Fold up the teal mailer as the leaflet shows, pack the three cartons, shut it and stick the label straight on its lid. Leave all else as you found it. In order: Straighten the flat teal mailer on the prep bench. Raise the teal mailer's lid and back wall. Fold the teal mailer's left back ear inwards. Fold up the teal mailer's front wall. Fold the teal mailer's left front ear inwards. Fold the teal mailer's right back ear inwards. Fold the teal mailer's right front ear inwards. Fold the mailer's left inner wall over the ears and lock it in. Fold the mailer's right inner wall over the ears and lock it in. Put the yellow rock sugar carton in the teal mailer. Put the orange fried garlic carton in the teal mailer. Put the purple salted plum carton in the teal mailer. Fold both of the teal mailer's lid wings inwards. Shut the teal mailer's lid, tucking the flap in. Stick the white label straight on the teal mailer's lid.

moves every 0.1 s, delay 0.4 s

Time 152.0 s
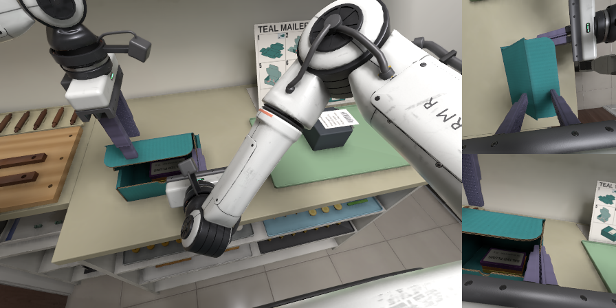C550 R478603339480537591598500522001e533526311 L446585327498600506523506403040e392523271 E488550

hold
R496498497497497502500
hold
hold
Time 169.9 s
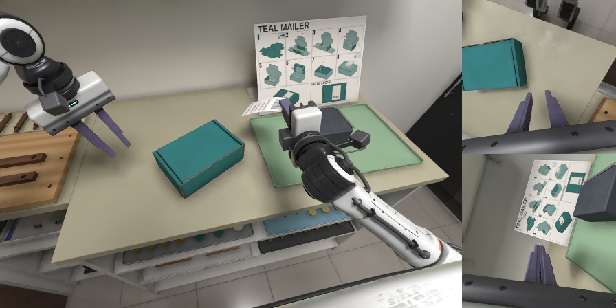C550 R528580360499518598518597482000e590602265 L432594334512599511428516433030e388551264 E488550

R446515480499514498500e429492500
R450516482499512498500e442484510
R466518488499508498500e466485512
R484520494499504499500e486493506
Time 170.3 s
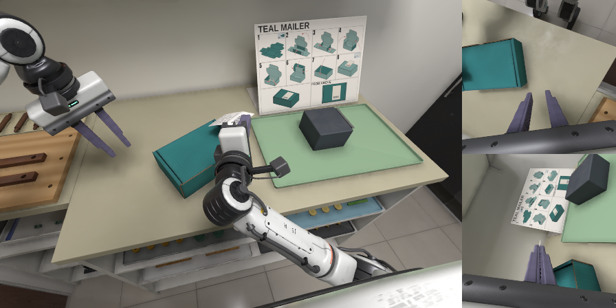C550 R504587351521519596517596477000e553607264 L432594334512599511428516433030e388551264 E488550

R497521496e501500502
R503520495e508503499
R505518496
R504515497
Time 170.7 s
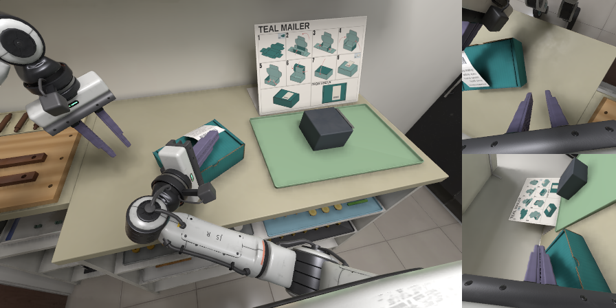C550 R489594345535519592517595474000e536602268 L432594334512599511428516433030e388551264 E488550

R501508498
hold
hold
hold
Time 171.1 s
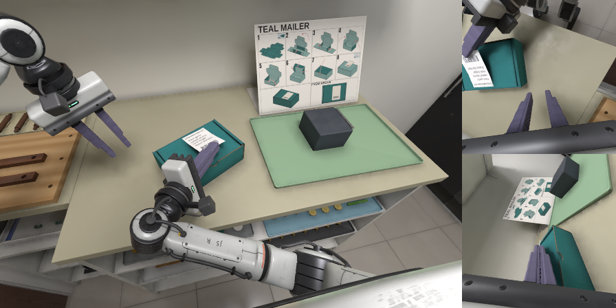C550 R490602343535519592517595474000e539604267 L432594334512599511428516433030e388551264 E488550

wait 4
L507501504500501501500
L517503510499501502500
L531505518498501503500
L542507525497501503500
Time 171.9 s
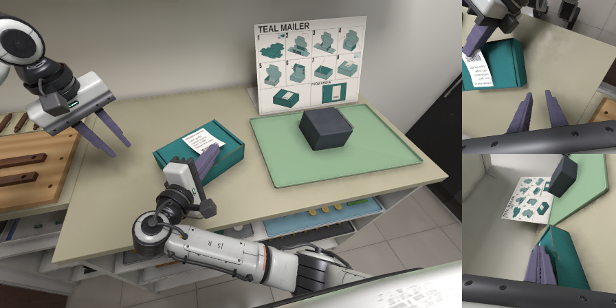C550 R490602343534520592517595474000e539604266 L431594334512599511428516433030e388551264 E488550

L549508528497501504500
L551508529497501504500
L550509529497501504500
L548510528498501504500
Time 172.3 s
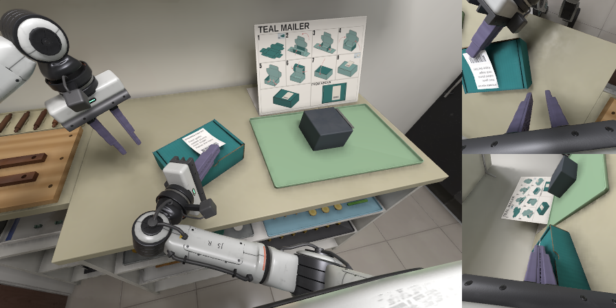C550 R490602343534520592517595474000e539604266 L441596339510599508426513433030e400551275 E488550

L540514523499500504500
R500499500 L529518517
L516517511
L506515506
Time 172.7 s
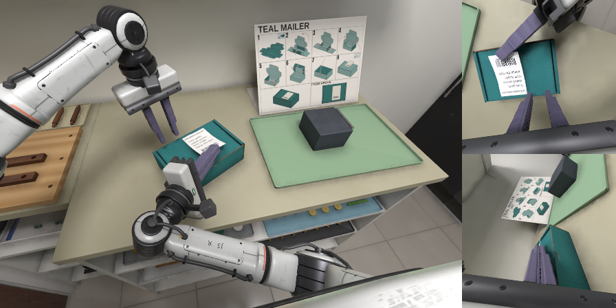C550 R490602343534520592517595474000e539604266 L463600352504600502425504434030e427546288 E488550

L501511502
R500500500500500500514 L501509501501500500500
R500501500 L500509501
L500509501
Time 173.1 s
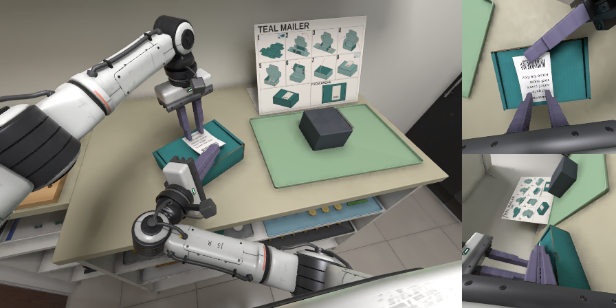C550 R490602343534520592517595474000e539604266 L474607358501600501425501434030e441545290 E488550

hold
hold
hold
hold
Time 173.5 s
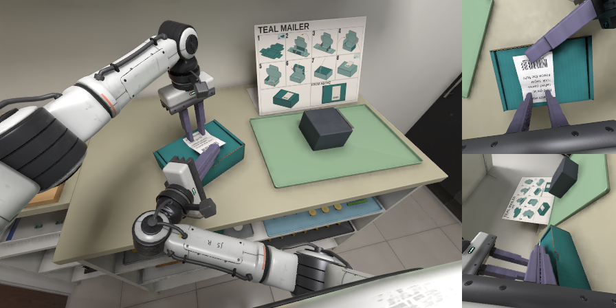C550 R490602343535519592517595474013e539604267 L474608359499600502425501434030e441546291 E488550

hold
hold
R500501502
hold
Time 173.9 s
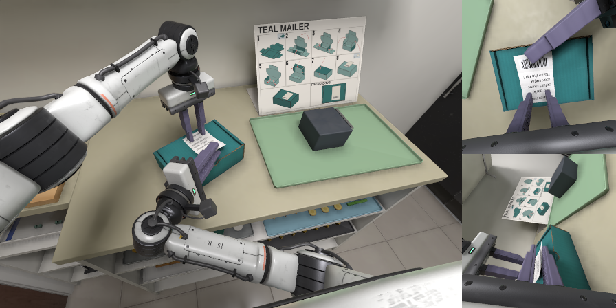C550 R490602343534519592517595474014e539604267 L474608359499600502425501434030e441546291 E488550

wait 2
R504500496e502504492
R510499491e507508484 L500507501
R518498487498498501500e519510488 L500501501
R527497487495496501500e531509496 L501494499e495495501
R536497497489491501500e543507500 L509493491499500499500
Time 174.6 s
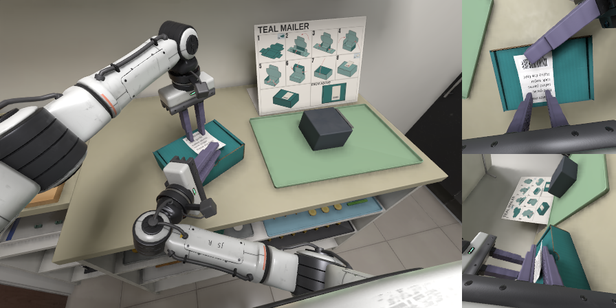C550 R491602342534519592517595474014e540604266 L474608359499600502425501434030e441545291 E488550

R541495508483487501500e550503503 L516498482
R544494512481485501500e550499505 L512509485499500500500
R543494512481484501500e548495507 L504514494
R543494511481484502500 L501511499
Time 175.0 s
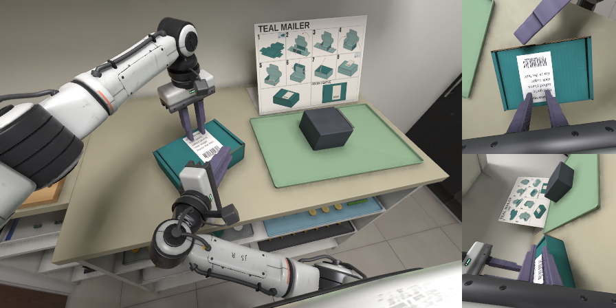C550 R502601338527529592518592466014e553608262 L476605357500600501425501434030e440544290 E488550

R543494510481484502500 L501508499
R542495510481485501500 L501500499
R539495509483486501500 L502493497
R529495506487489501500 L509492490
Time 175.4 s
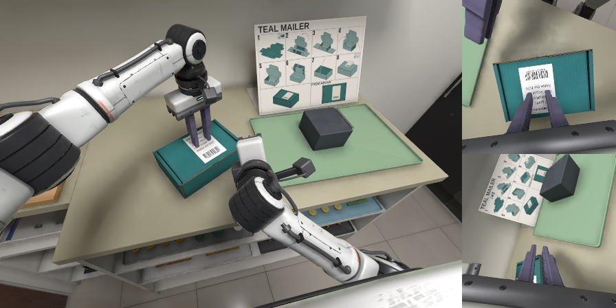C550 R522598344504555583527580446014e575606266 L479608354499600501425500434030e439547290 E488550

R518496503492493501500 L516497482
R508498501496497501500 L512509485
L504515494
L501512499
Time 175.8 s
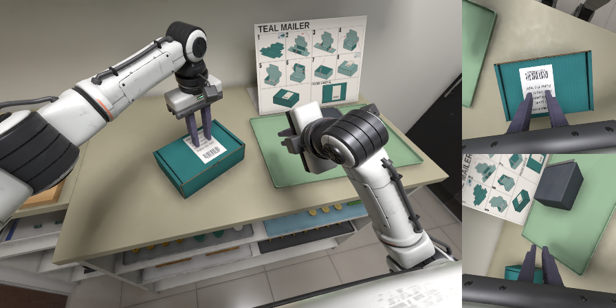C550 R538596347488573567539565435014e588600271 L481606351500600500425500434030e438547290 E488550

L500507500
L500500500
L502492498
L509491490
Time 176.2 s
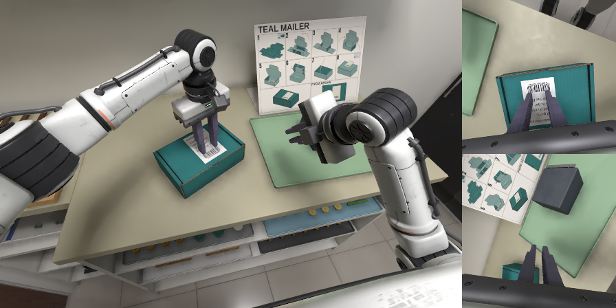C550 R540595348485576564540564434014e590599272 L484608348500600501425500434030e437550290 E488550

L515497482
L512510485
L505516494
L501512499
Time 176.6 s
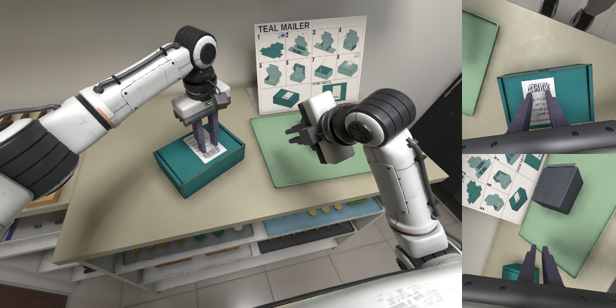C550 R540595347485576564540563434014e590599272 L486606345500600500425500434030e437549289 E488550

L500507500
L500498500
L497487499e495491502
L483474497500500498500
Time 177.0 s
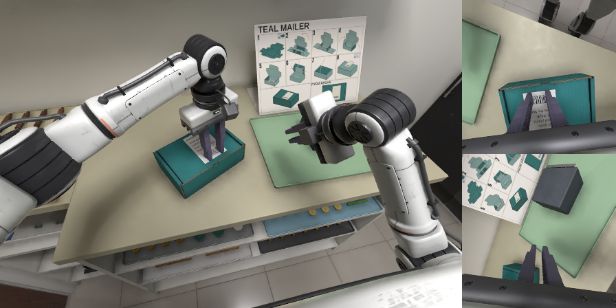C550 R540595348485576564540564434014e590599272 L489609342499600501425500434030e437552289 E488550

L466468493502500497500
L451471489503500496500e442489488
L444475485503499496500e436488481
L442477483503499496500e437485475
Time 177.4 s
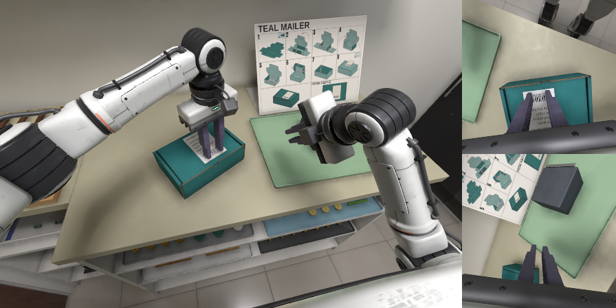C550 R540595347485576564540564434014e589599272 L486602341500600501425501434030e432549289 E488550

L443478482502499496500e442485470
L444478483502499496500
L450480485502499497500
L470488491501500498500
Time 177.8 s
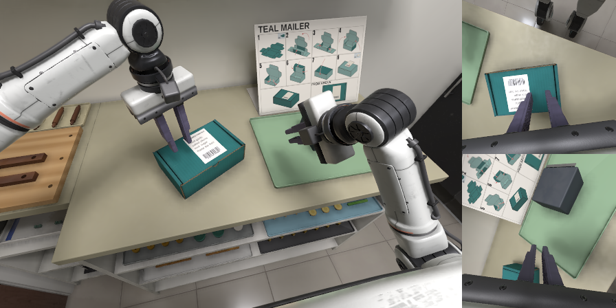C550 R540595347485576564540563434014e590599272 L463591335506600507426509433030e406544280 E488550

L490496497
hold
hold
R500500500
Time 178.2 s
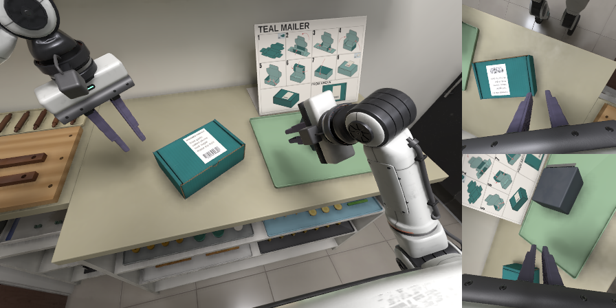C550 R540595347485576564540564434014e590599272 L443583329511599511427516433030e389542268 E488550

hold
hold
R500500499
hold
hold
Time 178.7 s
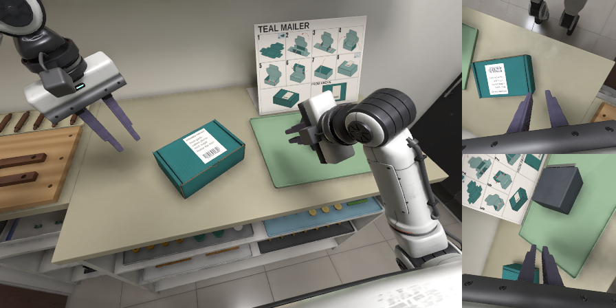C550 R540595347485576564540563434014e590599272 L443583328511599510427515433030e389542268 E488550

hold
hold
hold
hold
hold
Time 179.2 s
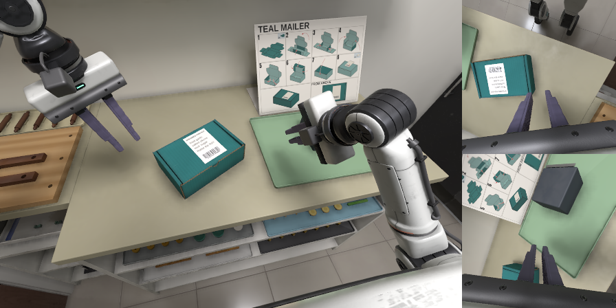C550 R540595347485576564540563434014e590599272 L443583328511599510427515433030e389542268 E488550

hold
hold
hold
hold
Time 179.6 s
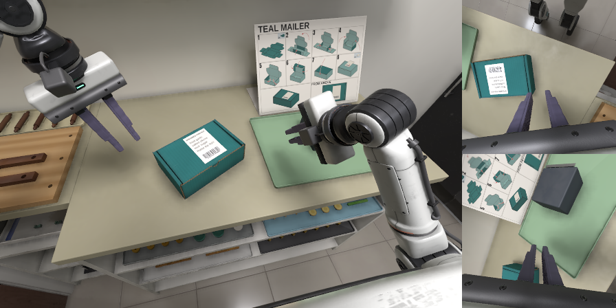C550 R540595347485576564540563434014e590599272 L443583328511599510427515433030e389542268 E488550

hold
hold
hold
hold
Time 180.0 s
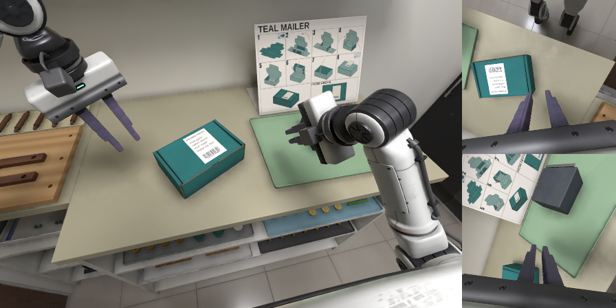C550 R540595347485576564540563434014e590599272 L443583328511599510427515433030e389542268 E488550

done
